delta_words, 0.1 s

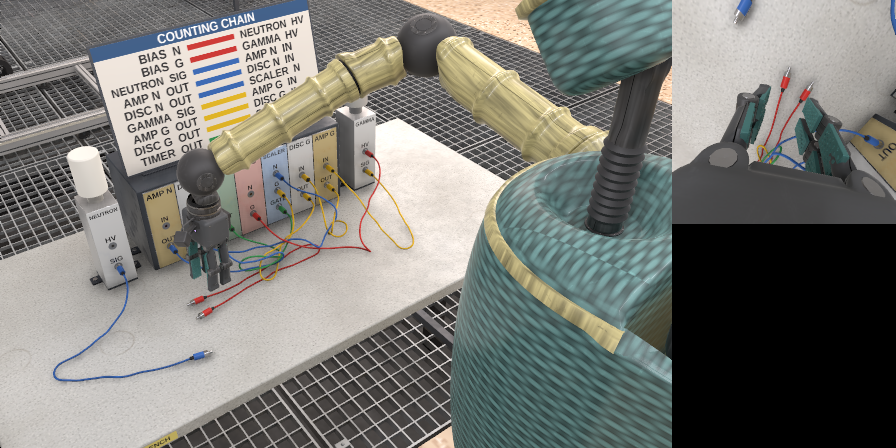R -276 865 1029, -5 100 -5, -72 0 69, 45. Camera 961, -2 59 81, 100 3 0

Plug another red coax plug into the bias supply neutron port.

R right 4 down 6 tipaway 0
